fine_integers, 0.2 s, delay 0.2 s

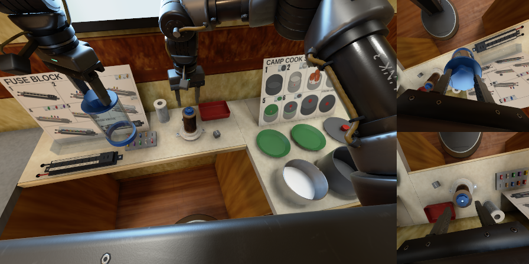R 545 -1 206, 0 0 -100, -16 99 0, 55. L 436 226 337, 0 0 -100, 47 88 0, 51. Base. Head -5 54. Camera 123 -6 593, 58 -5 -81, -8 -100 0
54499,-147,20635,2534,-31284,18,5533,43557,22628,33712,-7655,-30459,-61,5055,0,0,0,-804,9485

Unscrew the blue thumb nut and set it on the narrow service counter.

54485,-216,19459,2757,-31269,35,5533,43542,22637,33769,-7654,-30461,-59,3900,2,0,-4,-800,9484
